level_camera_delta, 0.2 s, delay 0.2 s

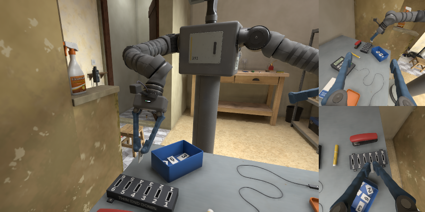R -55 261 444, -19 88 -43, -94 -4 33, 6. L 380 116 404, -93 36 9, 9 -1 100, 124. Camera 394, 0 28 96, 100 1 0

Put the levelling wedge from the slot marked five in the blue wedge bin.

R589499569507500507494 L500500500
